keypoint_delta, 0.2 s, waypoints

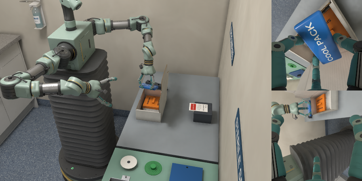R -192 852 1208, 52 57 63, -61 77 -20, 142, tips 0 -82 147, 71 41 147, -71 41 147. L 41 1047 1520, -5 97 -25, 46 24 85, 64, tips 0 47 147, 31 -20 146, -30 -20 146. Base. Camera 1191, -2 58 82, 100 4 0

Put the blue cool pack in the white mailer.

R500500500t500500500i500500500 L491500414487497498515508516t500488498i500508499m501508499 B500500500
